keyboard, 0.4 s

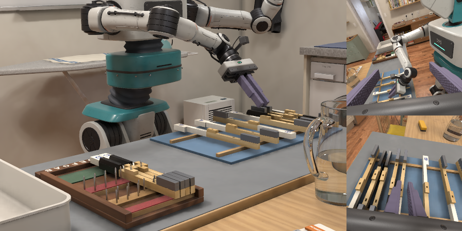R 273 336 1677, 48 67 -57, -76 0 -65, 16. L 291 -42 1947, -68 38 -62, -63 13 77, 128. Base. Camera 423, -1 22 98, 100 3 0

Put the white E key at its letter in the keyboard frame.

R> d3 f5 w3
